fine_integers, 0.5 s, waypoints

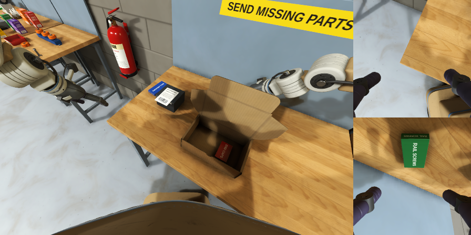R 574 -314 131, 66 15 -74, -20 98 1, 81, tips 0 -49 146, 0 48 147. L 458 331 178, 42 -6 -91, -13 -99 0, 83, tips 0 50 147, 0 -50 147. Base. Head 0 53. Camera 97 -1 559, 60 0 -80, 0 -100 0
57354,-31396,13148,-2341,23882,1114,8053,0,-4881,14614,0,4832,14667,45841,33088,17843,30299,-1998,6735,8332,0,5038,14657,0,-4955,14695,0,0,0,10,9182

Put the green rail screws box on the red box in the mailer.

63029,-29522,1686,-2698,23399,1118,8099,0,-4920,14607,0,4866,14666,45878,33145,17813,30308,-1998,6724,8332,0,5022,14659,0,-4990,14693,8,-20,0,7,9181
